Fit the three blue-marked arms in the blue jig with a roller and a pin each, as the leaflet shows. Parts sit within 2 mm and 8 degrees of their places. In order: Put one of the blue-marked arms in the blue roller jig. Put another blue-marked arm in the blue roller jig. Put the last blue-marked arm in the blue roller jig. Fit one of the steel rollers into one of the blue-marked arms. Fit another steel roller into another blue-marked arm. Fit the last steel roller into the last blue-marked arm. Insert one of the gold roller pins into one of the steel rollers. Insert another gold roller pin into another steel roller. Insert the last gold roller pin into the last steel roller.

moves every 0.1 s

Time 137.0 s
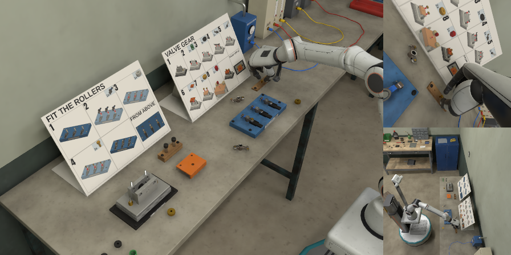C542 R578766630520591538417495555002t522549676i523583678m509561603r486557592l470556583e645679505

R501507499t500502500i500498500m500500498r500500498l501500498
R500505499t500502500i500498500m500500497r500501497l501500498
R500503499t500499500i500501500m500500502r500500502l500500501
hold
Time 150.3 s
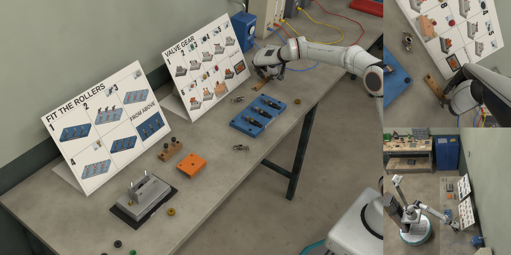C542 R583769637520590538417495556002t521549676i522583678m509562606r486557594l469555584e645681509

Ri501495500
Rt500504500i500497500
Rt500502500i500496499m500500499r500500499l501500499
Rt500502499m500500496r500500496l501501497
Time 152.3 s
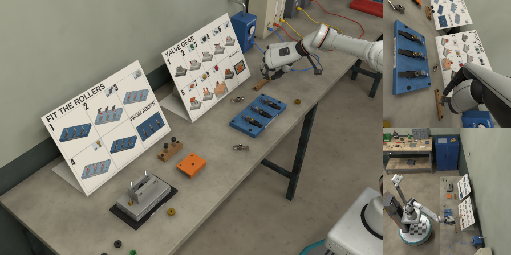C542 R583753612491590543401494492000t522552677i523579678m509562597r486559587l470557578e656672497

R503499469498482500500
R503501469498482500500
R502503469498482500500
R502504469498482500500
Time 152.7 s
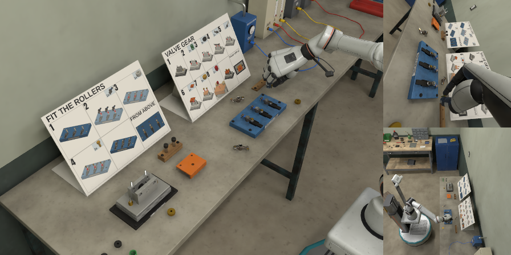C542 R583753599479589539406493465000t522552677i523579678m509562597r486559587l470557578e658671494

R502506472497483500500
R502508476497485500500
R501509483498488500500
R501508489498490500500
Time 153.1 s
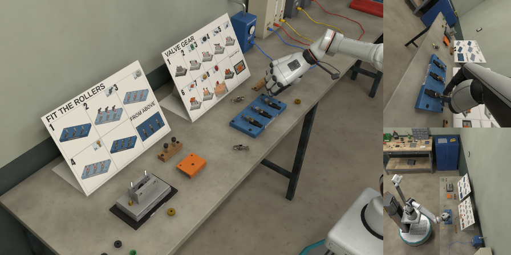C542 R582756588470590533417492445000t522552677i523579678m509562597r486559587l470557578e658671495

R502507494498493499500
R502505498499495499500
R501503499
R500501499499499500500
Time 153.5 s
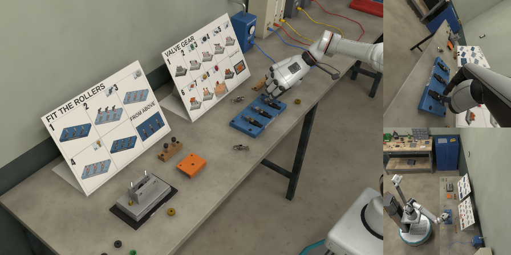C542 R583759587468590530421492439000t522552677i523579678m509562597r486559587l470557578e657672498

R500499499
hold
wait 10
R501500499
R500501499501500500500
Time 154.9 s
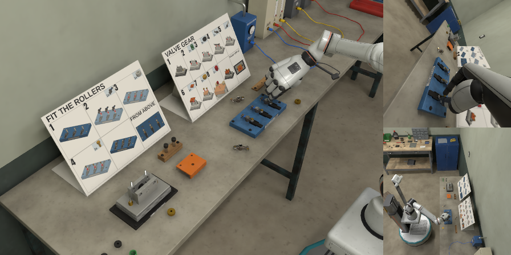C542 R583759587468590529421492439000t522552677i523579678m509562597r486559587l470557578e657673498

R500501499
R500501499
R500501499
R499501499
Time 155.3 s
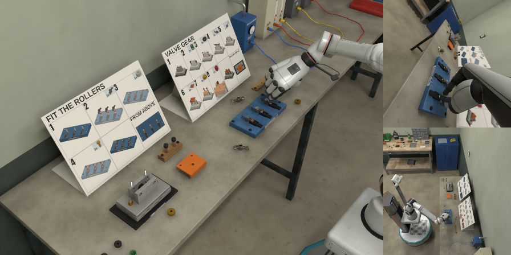C542 R582760587468590530421492439000t522552677i523579678m509562597r486559587l470557578e657673498

R499501500
hold
R500501499
hold
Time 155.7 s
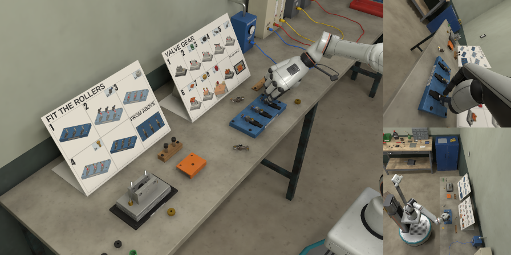C542 R582760587468590530421492439000t522552677i523579678m509562597r486559587l470557578e656673498

R501500499
hold
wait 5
R501501499
R501502499
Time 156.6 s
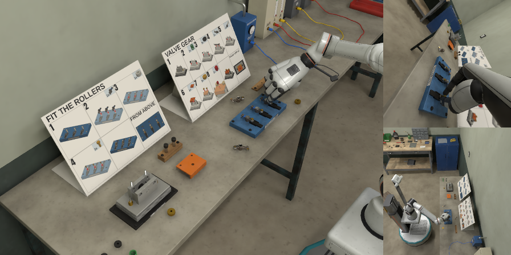C542 R582761587468590530421492439000t522552677i523579678m509562597r486559587l470557578e656673498

R501502500
R500502500
hold
hold
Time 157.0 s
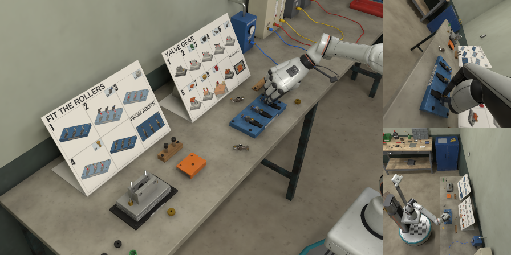C542 R582762587468590529421492439000t522552677i523579678m509562597r486559587l470557578e656673499

R501499499
hold
Ri500497499
R501500499t500501500i500499500
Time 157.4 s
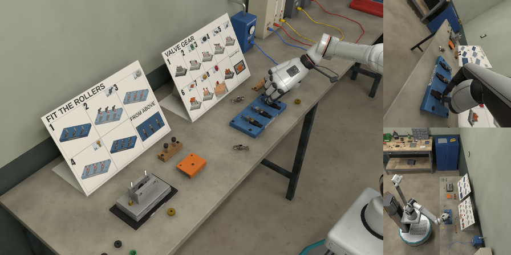C542 R582762587468590530421492439000t522552677i523579678m509562597r486559587l470557578e656673499

Rt500499500i500501500
Rt500498500i500501500
Rt500498500i500502500
Rt500498500i499503500
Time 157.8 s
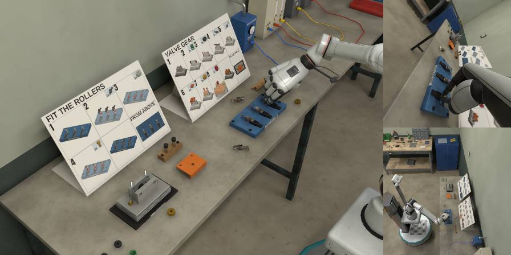C542 R582762587468590530421492439000t521550677i523580679m509562597r486559587l470557578e656673498

Rt500495500i499507500m500500501r500500501l500500501
R500497500t500490500i499511500m500500503r500500503l500499502
R500494500t500486500i499515500m500499505
R501490499t500483500i499517500m500499505r500500503l500500502
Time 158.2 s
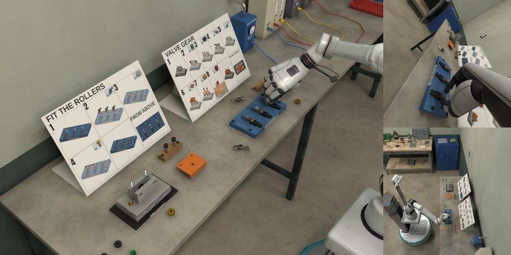C542 R582761587468590530421492439015t521541677i522591678m509562600r486558589l470556580e656673498

R501486498t500486500i499515500m499500503r499500503l500500502
R503479495m499500503l500500502
R506472492r500499502l500500502
R511466485m500500502r500499502l501500502
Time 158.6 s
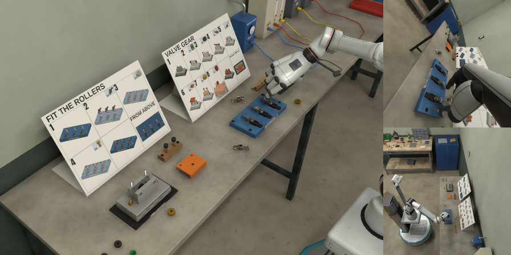C542 R583752585468590530421492439035t521527677i521606678m509561604r486558592l469556582e658671494

R516465478
R521468472l501499502
R523472470
R522476470
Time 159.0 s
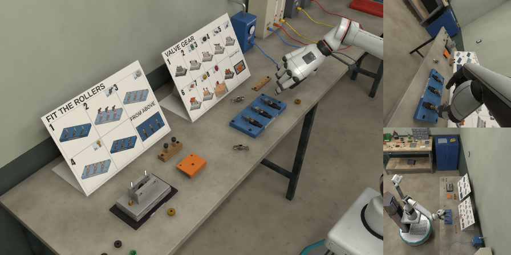C542 R591738574468589531421493439036t521526677i521606678m509561605r486557593l470555584e663667480

R519482473
R515488480
R510493488
R504497494
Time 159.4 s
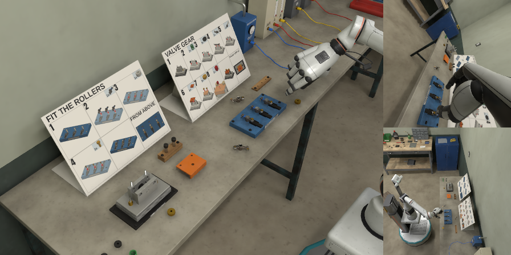C542 R598732565468589531421492439036t521526677i521606678m509561605r486557593l470555585e666666470

hold
R500500500
hold
hold
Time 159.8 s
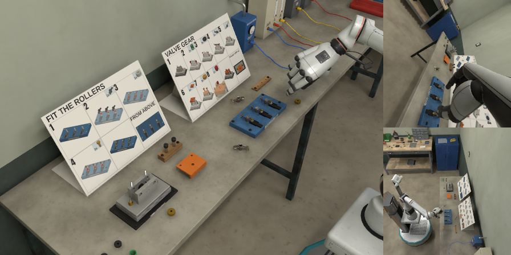C542 R598732564468590530421492439036t521526677i521606678m509561605r486557593l470555585e666666470

hold
hold
hold
hold
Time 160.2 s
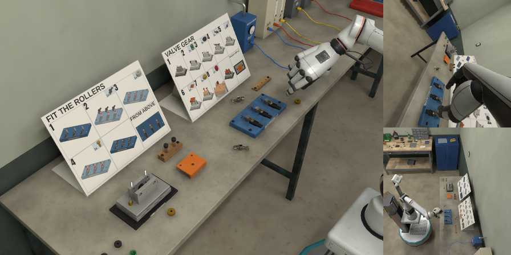C542 R598732564468590530422492438036t521526677i521606678m509561605r486557593l470555585e666666470

hold
hold
hold
hold
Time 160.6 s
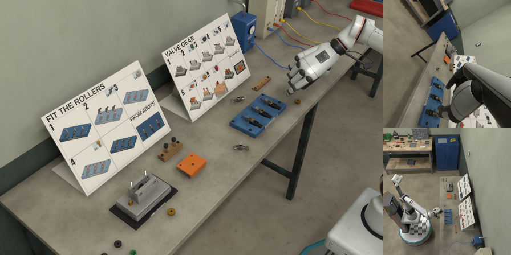C542 R598732564468590530422492438036t521526677i521606678m509561605r486557593l470555585e666666470

done
